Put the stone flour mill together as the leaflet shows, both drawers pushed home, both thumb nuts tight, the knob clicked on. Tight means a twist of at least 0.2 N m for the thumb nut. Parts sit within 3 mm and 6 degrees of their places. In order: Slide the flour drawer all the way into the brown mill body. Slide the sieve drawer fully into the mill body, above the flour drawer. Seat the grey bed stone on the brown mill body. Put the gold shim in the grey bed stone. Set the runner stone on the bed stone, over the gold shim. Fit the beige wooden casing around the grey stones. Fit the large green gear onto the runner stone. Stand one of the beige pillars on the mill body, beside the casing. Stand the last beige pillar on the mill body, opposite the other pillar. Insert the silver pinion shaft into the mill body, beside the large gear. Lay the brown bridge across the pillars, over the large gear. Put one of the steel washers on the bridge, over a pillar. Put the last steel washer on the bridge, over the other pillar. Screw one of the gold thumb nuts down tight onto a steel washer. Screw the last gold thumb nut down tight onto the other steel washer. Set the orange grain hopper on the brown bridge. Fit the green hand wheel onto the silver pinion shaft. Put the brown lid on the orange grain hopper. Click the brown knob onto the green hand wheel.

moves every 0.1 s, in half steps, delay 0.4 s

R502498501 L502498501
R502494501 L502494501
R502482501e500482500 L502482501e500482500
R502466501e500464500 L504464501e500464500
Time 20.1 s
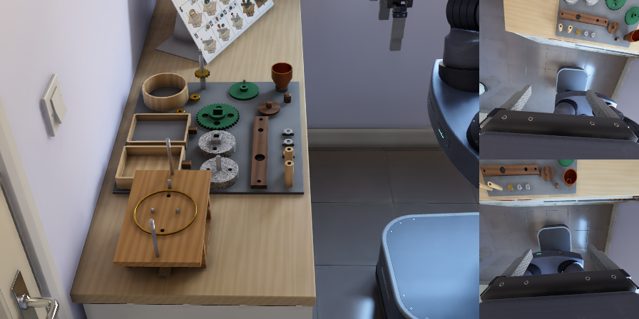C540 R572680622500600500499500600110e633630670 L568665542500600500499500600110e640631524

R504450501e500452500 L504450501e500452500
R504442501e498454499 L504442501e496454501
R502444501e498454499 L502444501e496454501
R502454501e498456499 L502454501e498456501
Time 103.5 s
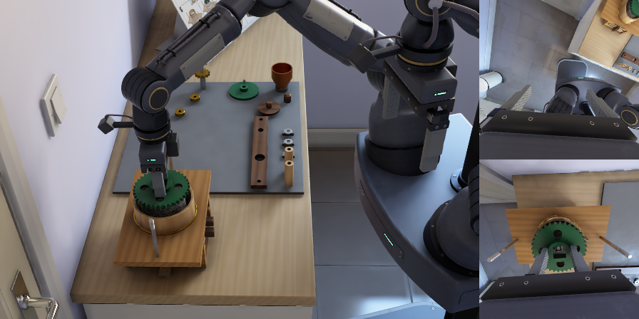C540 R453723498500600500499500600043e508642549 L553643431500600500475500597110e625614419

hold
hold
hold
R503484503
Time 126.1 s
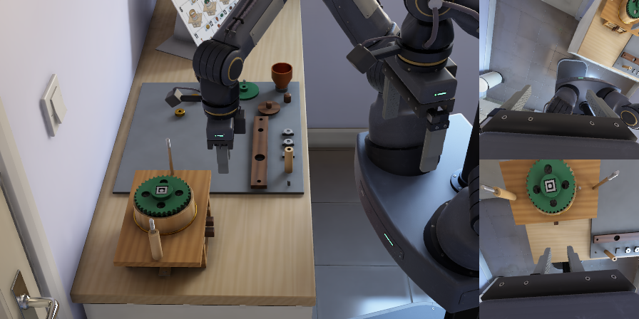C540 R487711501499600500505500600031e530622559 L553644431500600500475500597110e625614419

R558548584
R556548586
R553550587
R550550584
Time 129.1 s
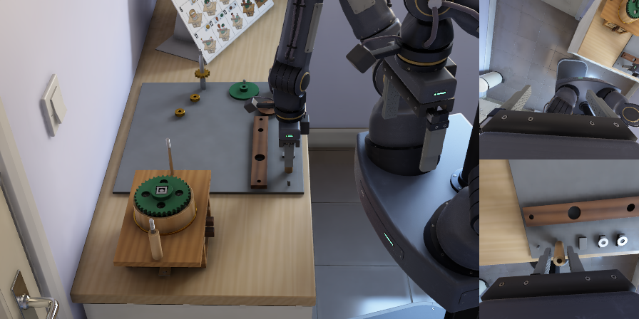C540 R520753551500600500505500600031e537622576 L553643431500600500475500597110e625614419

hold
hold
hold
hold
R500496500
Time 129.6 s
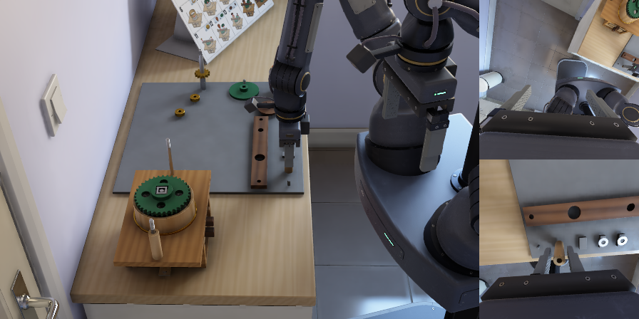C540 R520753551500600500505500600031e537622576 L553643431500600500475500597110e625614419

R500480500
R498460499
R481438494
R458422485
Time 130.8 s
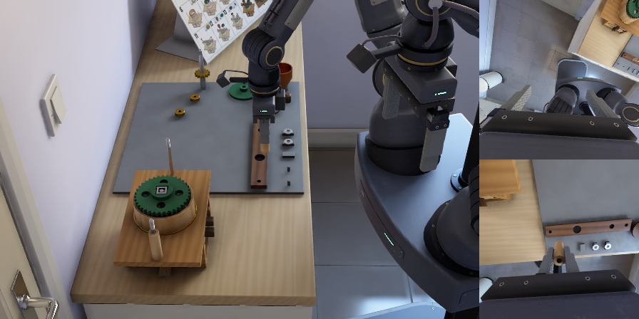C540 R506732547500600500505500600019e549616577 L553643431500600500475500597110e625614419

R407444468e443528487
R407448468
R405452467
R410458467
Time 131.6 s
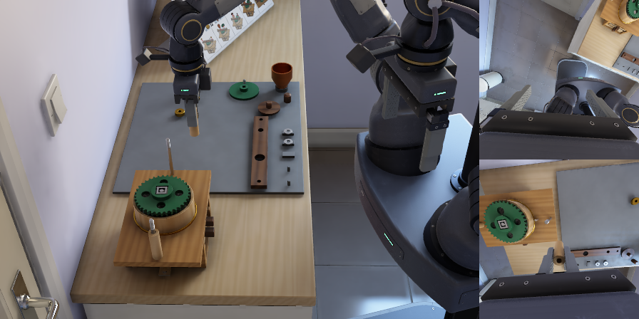C540 R466707532501600500505500600019e529625571 L553643431500600500475500597110e625614419

hold
hold
hold
hold
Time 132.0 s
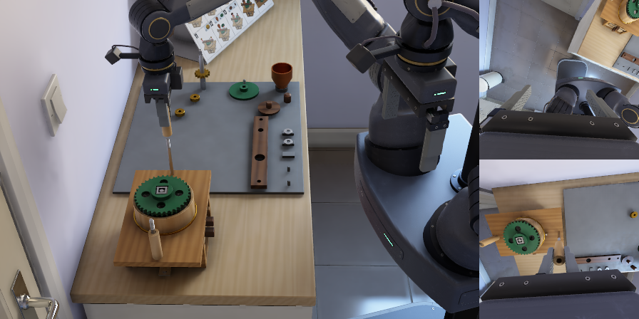C540 R454704528500600500505500600019e521630566 L553643431500600500475500597110e625614419

R502500501
R502504501
R502508501
R502508501
R502508501
R502508501
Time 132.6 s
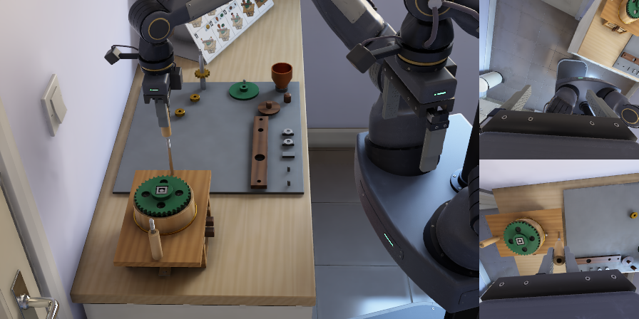C540 R454704528500600500505500600019e521630566 L553643431500600500475500597110e625614419

R502508501
R502506501
R502506501
R502508501
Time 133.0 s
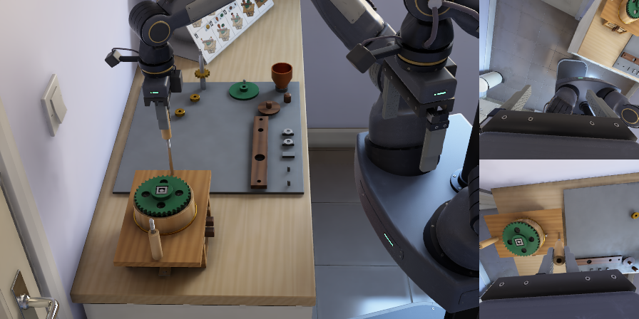C540 R454706528500600500505500600019e521630566 L553643431500600500475500597110e625614419

R502506501
hold
hold
hold
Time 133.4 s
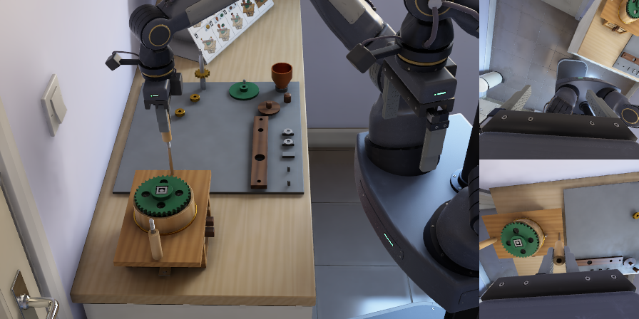C540 R454708528500600500505500600019e520631566 L553643431500600500475500597110e625614419

hold
hold
R504498501
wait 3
R502518499
R502538499
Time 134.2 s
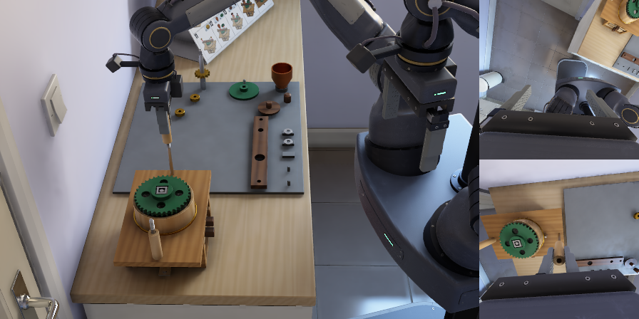C540 R454709528500600500505500600019e520631566 L553643431500600500475500597110e625614419

R502554501
R502558501
R502562501
R502562501500500500500
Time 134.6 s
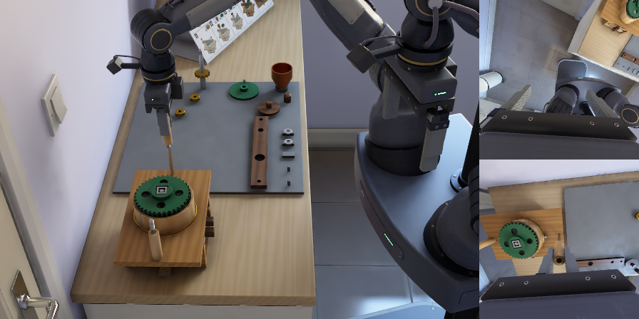C540 R454710528500600500505500600019e520631566 L553643431500600500475500597110e625614419

R502552501e480524503
R502542499
R502528499
R502518501
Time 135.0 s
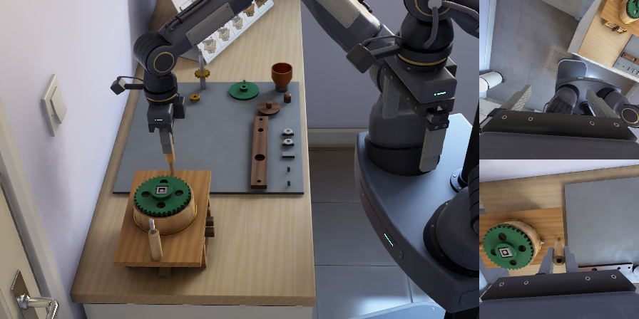C540 R454724528500600500505500600019e517634566 L553643431500600500475500597110e625614419

R502508501
R502502501
hold
hold
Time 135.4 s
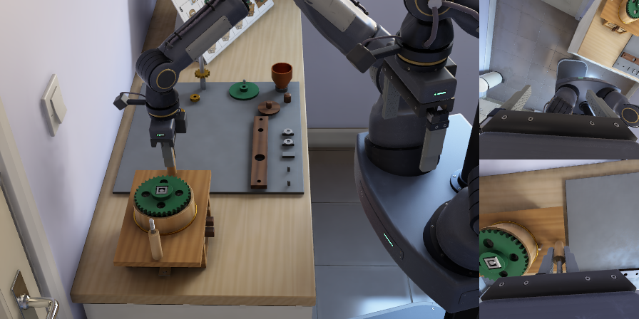C540 R454732528500600500505500600019e513638566 L553643431500600500475500597110e625614419

R502500501500500500510
R502500501500500500509
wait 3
R502498501
R502490501
R502478501
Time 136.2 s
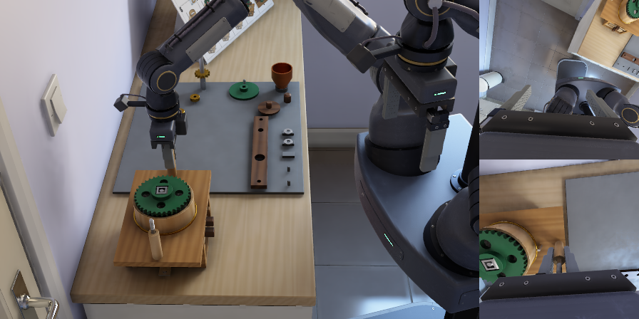C540 R454733528500600500505500600019e513639566 L553643431500600500475500597110e625614419

R502464499
R502450499
R501432502
R502410509
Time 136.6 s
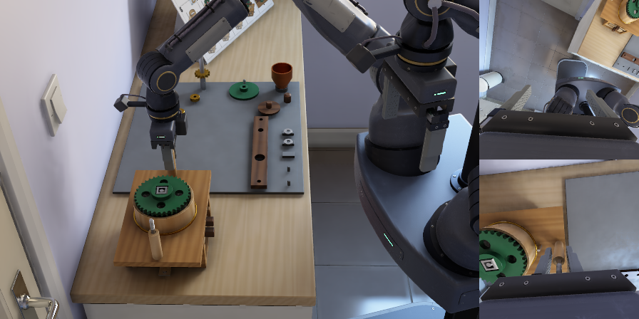C540 R454733528501600500505500600028e513639566 L553643431500600500475500597110e625614419

R504398522
R506398535
R507406552
R510422572
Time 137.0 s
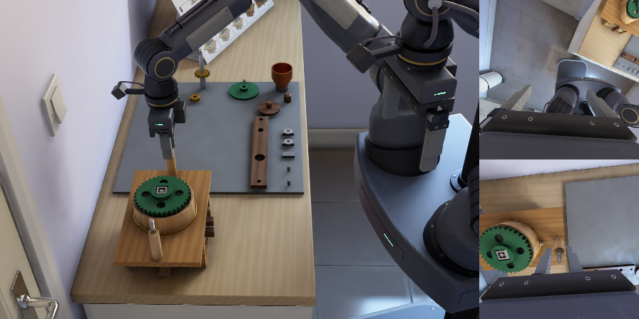C540 R454723528500600500505500600028e516635566 L553643431500600500475500597110e625614419

R511442589500500500497e535484536
R512462600e532488539
R512478606e531492536
R513492608
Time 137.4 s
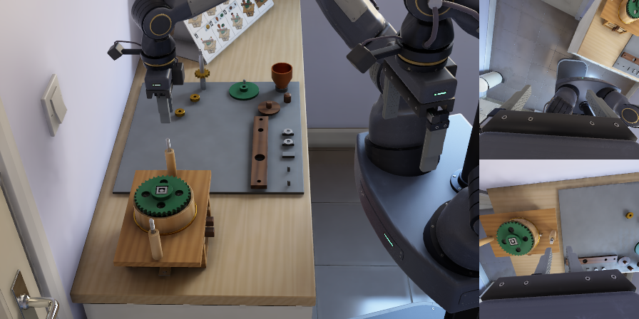C540 R455703535500600500505500600028e524628568 L553643431500600500475500597110e625614419

R513504608
R513512608
R513518608
R512524608
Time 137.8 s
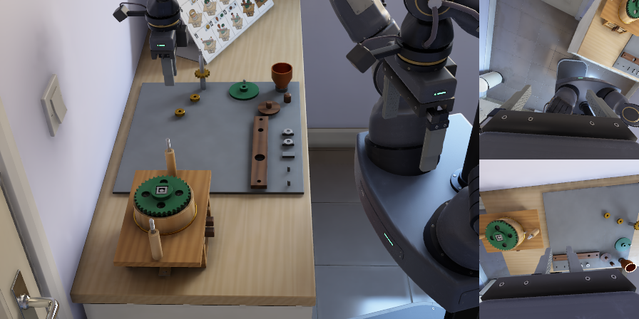C540 R457694555500600500505500600026e532625576 L553643432500600500475500597110e625614419

R510528605
R512534606
R513536602
R513538602
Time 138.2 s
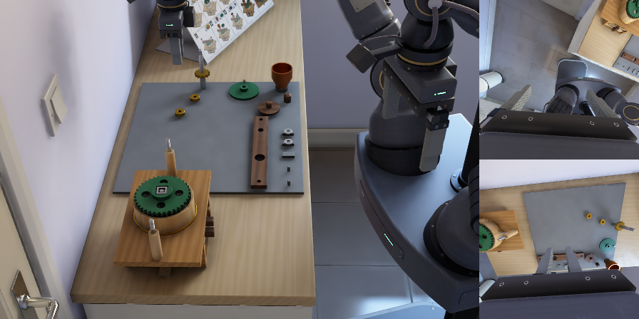C540 R459696577500600500505500600025e536625582 L553643432500600500475500597110e625614419

R514540600
R512544600e492534539
R513546598
R513548598
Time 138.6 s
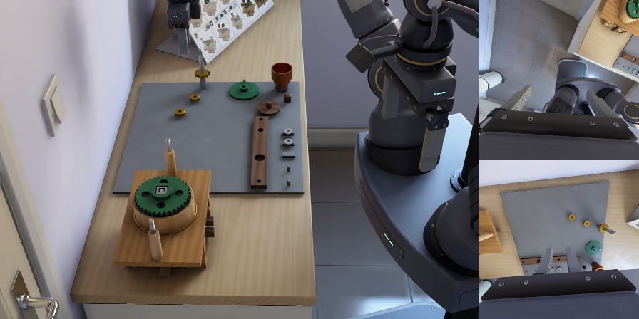C540 R461702596500600499505501600025e537628587 L553643432500600500475500597110e624614419

R512548593
R512550591
R511544574
R509536559
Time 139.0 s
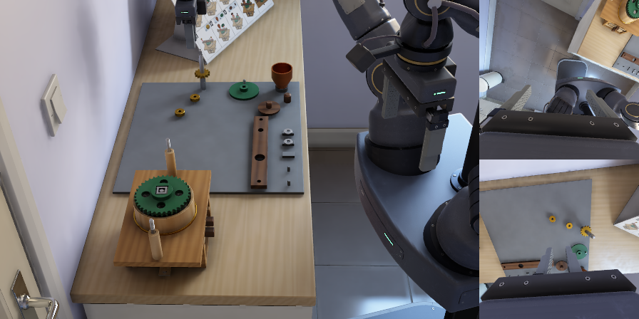C540 R463712619500600499505501600025e535635595 L553643432500600500475500597110e625614419

R506520535
R504508516
hold
hold
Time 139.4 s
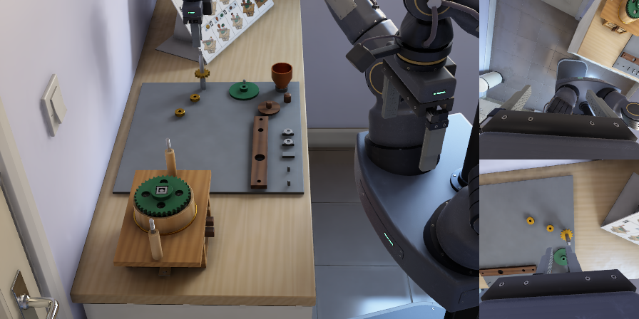C540 R465722637501600499505501600025e532645602 L553643432500600500475500597110e625614419

hold
hold
R503496497
hold
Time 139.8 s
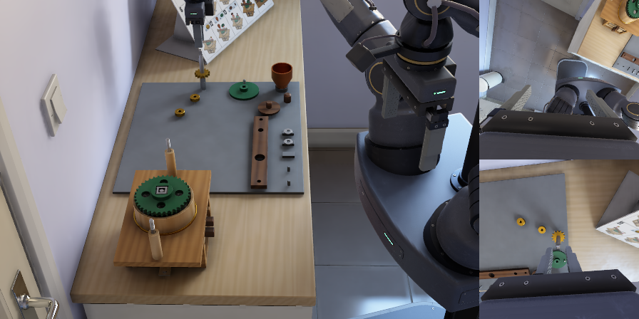C540 R465726642500600500505500600025e531649604 L553643432500600500475500597110e625614419

R503496497
hold
hold
hold
R503512497
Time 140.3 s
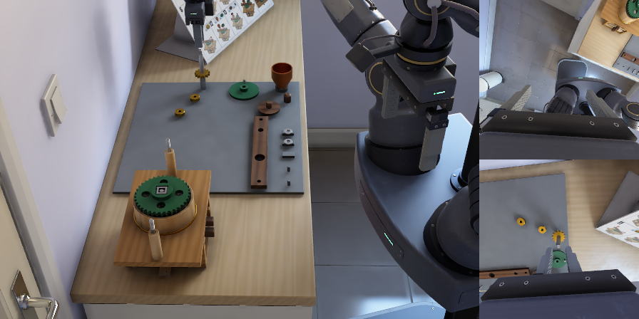C540 R465725642500600500505500600025e531648603 L553643432500600500475500597110e625614419

R503528497
R503540497
R502542499
R502544499
R502546499
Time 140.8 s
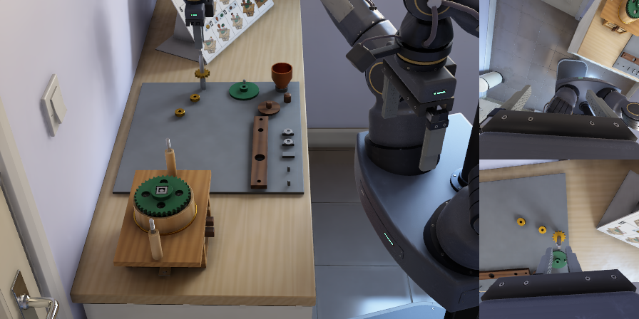C540 R465726642500600500505500600025e531648603 L553643432500600500475500597110e625614419

R502544499
R502542499
R504534499
R504522499
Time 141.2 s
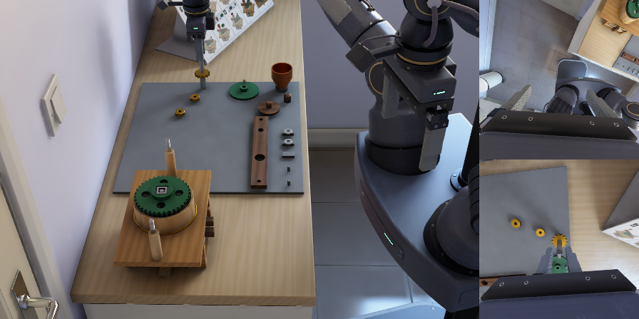C540 R465735641500600500505500600025e530651605 L553643432500600500475500597110e625614419

R502510499
hold
hold
hold
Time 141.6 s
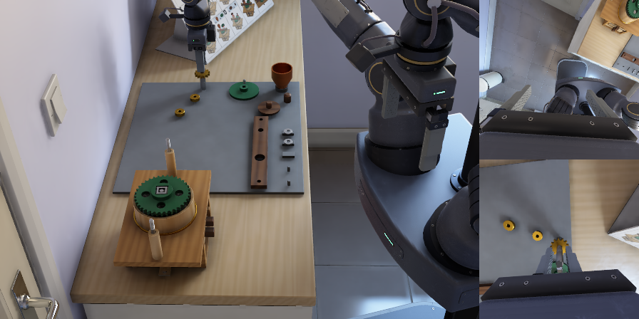C540 R465744641500600500505500600025e528655606 L553643432500600500475500597110e625614419

R502498499500500500475
hold
hold
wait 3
R502496499
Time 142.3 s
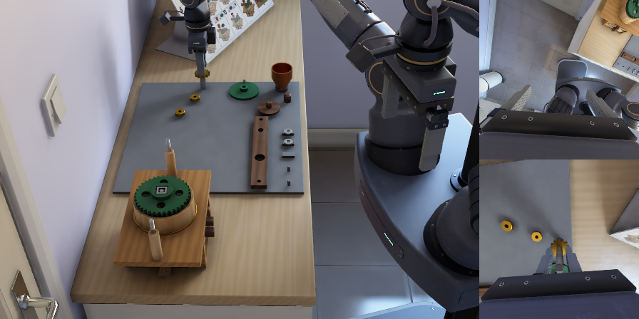C540 R465746641501600500505500600025e528656606 L553643432500600500475500597110e625614419

hold
R502482499
R502456499
R500428485
R500410465e520448481
R497410441e523442473
